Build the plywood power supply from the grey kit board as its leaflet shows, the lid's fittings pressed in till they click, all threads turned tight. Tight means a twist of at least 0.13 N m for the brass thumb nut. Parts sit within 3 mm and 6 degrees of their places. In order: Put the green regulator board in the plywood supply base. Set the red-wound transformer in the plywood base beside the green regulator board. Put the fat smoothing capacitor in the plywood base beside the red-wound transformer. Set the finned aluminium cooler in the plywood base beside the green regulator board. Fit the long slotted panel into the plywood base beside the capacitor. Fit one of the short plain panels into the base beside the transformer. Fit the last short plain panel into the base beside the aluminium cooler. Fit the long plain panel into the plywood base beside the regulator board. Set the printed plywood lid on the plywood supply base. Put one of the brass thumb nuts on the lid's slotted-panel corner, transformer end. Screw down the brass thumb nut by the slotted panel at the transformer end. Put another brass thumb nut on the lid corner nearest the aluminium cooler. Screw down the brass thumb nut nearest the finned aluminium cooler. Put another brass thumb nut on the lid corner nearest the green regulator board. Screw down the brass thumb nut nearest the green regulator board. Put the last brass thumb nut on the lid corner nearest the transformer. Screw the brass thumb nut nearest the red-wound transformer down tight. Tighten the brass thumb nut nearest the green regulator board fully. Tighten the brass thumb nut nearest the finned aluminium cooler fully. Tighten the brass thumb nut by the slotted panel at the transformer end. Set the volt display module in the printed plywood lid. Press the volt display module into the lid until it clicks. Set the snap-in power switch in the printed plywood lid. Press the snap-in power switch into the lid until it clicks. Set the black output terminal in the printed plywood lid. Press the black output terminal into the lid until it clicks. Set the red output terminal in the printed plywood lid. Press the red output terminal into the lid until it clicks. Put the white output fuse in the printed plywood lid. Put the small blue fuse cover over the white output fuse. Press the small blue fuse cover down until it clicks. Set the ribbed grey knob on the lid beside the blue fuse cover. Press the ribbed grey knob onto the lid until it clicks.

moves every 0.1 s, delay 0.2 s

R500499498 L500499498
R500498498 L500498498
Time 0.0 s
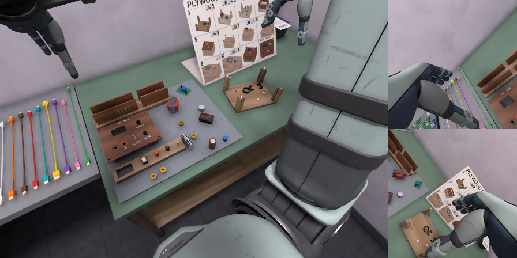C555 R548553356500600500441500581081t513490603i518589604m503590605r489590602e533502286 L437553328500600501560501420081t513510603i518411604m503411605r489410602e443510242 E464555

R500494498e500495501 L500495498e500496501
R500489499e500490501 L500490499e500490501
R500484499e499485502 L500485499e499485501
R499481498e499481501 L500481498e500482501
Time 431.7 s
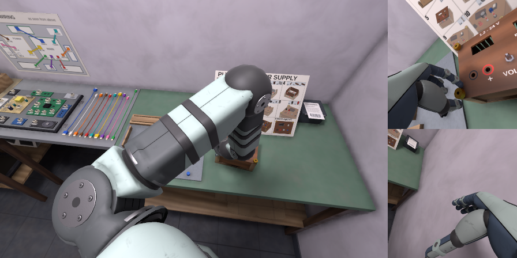C552 R631553207500600500568500573081t513490603i518589604m503590605r489590602e559502209 L524667353499600501526501403007t504475604i523448606m506463559r492465552e521554314 E543552

Lt505493499i497507499
Lt502487498i501513497
Lt501486497i502514496
Lt498488497
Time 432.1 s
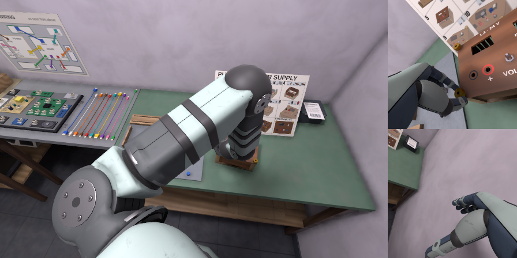C552 R631553207500600500568500573081t513490603i518589604m503590605r489590602e559502209 L524667353499600501526501403007t515476604i513449606m506463559r492465552e521554314 E543552

Li503513496
Lt497488497
Lt498487497
Lt498486497i503513496
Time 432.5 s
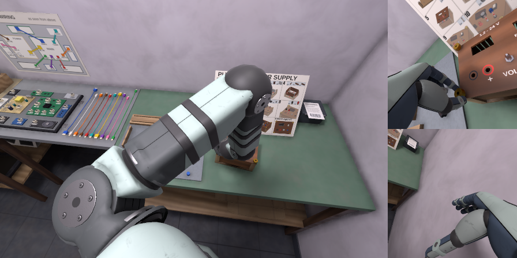C552 R631553207500600500568500573081t513490603i518589604m503590605r489590602e559502209 L524667353500600501526501403006t513475604i514450606m506463559r492465552e521554314 E543552

hold
Lt499485497i502514496
hold
Li498514495
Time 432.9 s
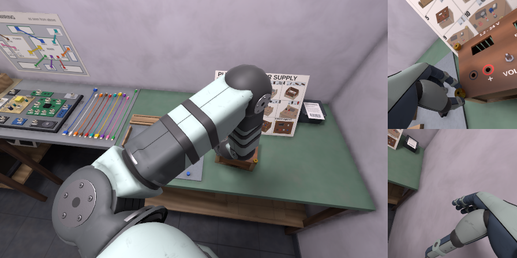C552 R631553207500600500568500573081t513490603i518589604m503590605r489590602e559502209 L524667353499600501526501403004t509473605i520451606m506463559r492465552e521554314 E543552

Lt496499499i503501499
Lt495501499i504499499
Lt497503500i503497500
Lt502505500i498495500
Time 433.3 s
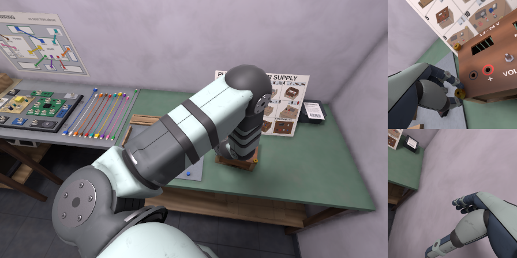C552 R631553207500600500568500573081t513490603i518589604m503590605r489590602e559502209 L524667353500600501526501403001t504472604i524453606m506463559r492465552e521554314 E543552

Lt508507500i492494500
Lt512506500i488495500
Lt510502500i490498500
L499500500t506496499i495504499
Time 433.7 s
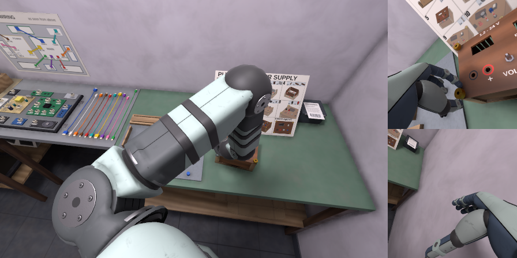C552 R631553207500600500568500573081t513490603i518589604m503590605r489590602e559502209 L524667353500600501526501403009t507477604i521447606m506463559r492465552e521554314 E543552

Lt502489498i499511498
Lt501486497i502514497
Lt498488498i502513497
Lt498488497
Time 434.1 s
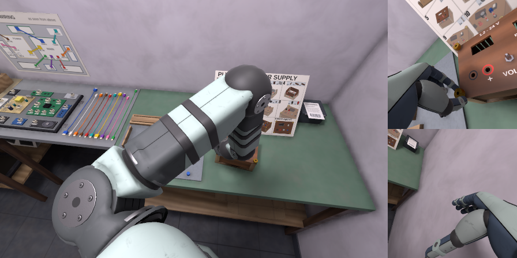C552 R631553207500600500568500573081t513490603i518589604m503590605r489590602e559502209 L524667353499600501526501403007t514475604i513449606m506463559r492465552e521554314 E543552

Lt498488497i502513496
Lt498487496i503513495
hold
Lt498486497i503513496
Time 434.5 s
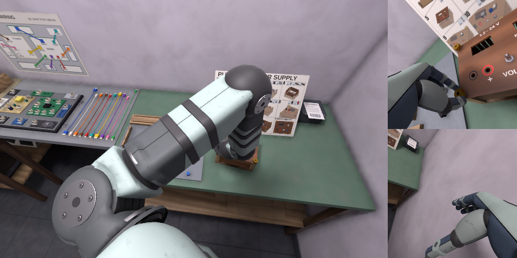C552 R631553207500600500568500573081t513490603i518589604m503590605r489590602e559502209 L524667353500600501526501403006t512475605i514450606m506463559r492465552e521554314 E543552

Lt499485497i502513496
Li501514496
Lt502485497
Lt497498500i502502500
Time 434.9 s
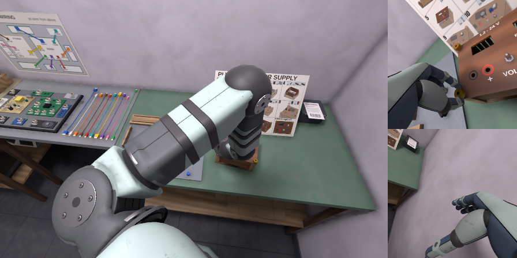C552 R631553207500600500568500573081t513490603i518589604m503590605r489590602e559502209 L524667353499600501526501403003t508473605i520451606m506463559r492465552e521554314 E543552

Lt495501500i503499500
Li503498499
Lt499503499i500496499
Lt506506500i495494500
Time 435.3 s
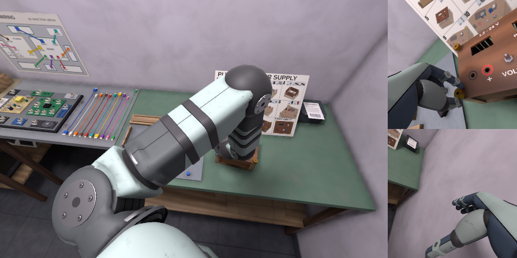C552 R631553207500600500568500573081t513490603i518589604m503590605r489590602e559502209 L524667353499600501526501403002t503473605i524453606m506463559r492465552e521554314 E543552

Lt511506500i490494500
Lt512505500i489496500
Lt508499499i493502499
Lt504492498i498508498
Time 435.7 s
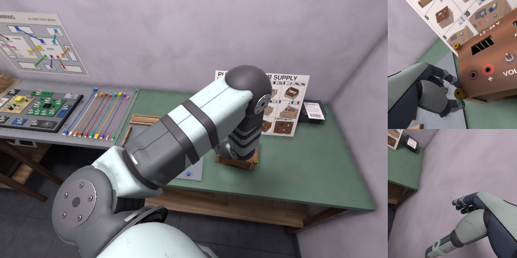C552 R631553207500600500568500573081t513490603i518589604m503590605r489590602e559502209 L524667353499600501526501403011t509478605i518446606m506463559r492465552e521554314 E543552

Lt501486497i501514497
Lt498487498i502514497
hold
Lt497488497
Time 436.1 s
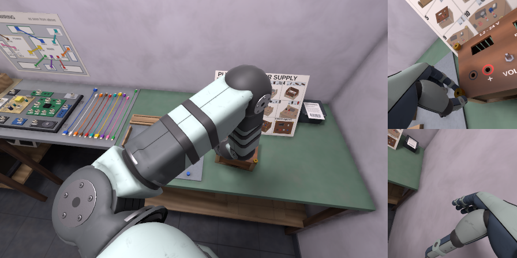C552 R631553207500600500568500573081t513490603i518589604m503590605r489590602e559502209 L524667353500600501526501403007t515475604i513449606m506463559r492465552e521554314 E543552

Lt498487496i503513495
Lt498486496
Li503513495
Lt499485497i502514496
hold
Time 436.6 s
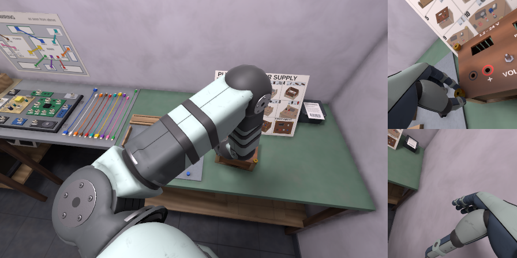C552 R631553207500600500568500573081t513490603i518589604m503590605r489590602e559502209 L524667353500600501526501403006t511475605i516450606m506463559r492465552e521554314 E543552

Lt501485497i499514496
Lt496497500i501502500
Lt496500500i503500500
Lt496502500i504498500
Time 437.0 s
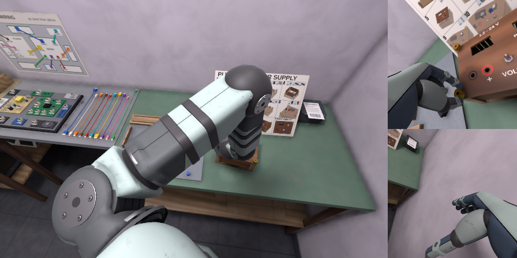C552 R631553207500600500568500573081t513490603i518589604m503590605r489590602e559502209 L524667353500600501526501403001t506472604i522453606m506463559r492465552e521554314 E543552

Lt498503499i501497499
Lt503506500i496494500
Lt509507500i491493500
Lt513505500i489495500
